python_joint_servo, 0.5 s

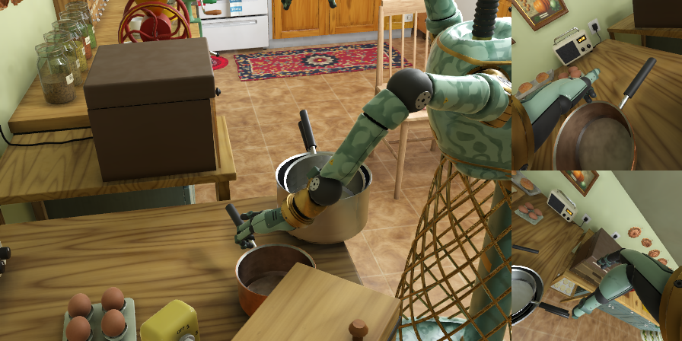R joints 163 -3 40 54 -30 -80 34, 415 -37 486, 0 0 -100, 100 0 0, 81, tips 13 -10 103, 18 89 104, 3 90 105. L joints 119 31 -7 79 -101 22 92, 501 309 112, 8 -34 -94, -98 -18 -2, 0, tips 55 -80 68, 20 -67 88, 4 -70 93. Torso joints 678. Camera 431 1147 770, 8 -86 -51, -100 -7 -4
right.servo_j([2.838, -0.052, 0.690, 0.935, -0.527, -1.394, 0.585])
right.gripper.move(0.081)
right.move_thumb(0.013, -0.010, 0.103)
right.move_index(0.018, 0.089, 0.104)
right.move_middle(0.003, 0.090, 0.105)
left.servo_j([2.075, 0.545, -0.121, 1.377, -1.771, 0.387, 1.608])
left.gripper.move(0.000)
left.move_thumb(0.055, -0.080, 0.068)
left.move_index(0.020, -0.067, 0.088)
left.move_middle(0.004, -0.070, 0.093)
torso.move(0.678)

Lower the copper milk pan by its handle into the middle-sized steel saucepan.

right.servo_j([2.841, -0.053, 0.691, 0.937, -0.527, -1.394, 0.587])
left.servo_j([1.920, 0.391, 0.118, 1.260, -1.203, 0.187, 1.461])
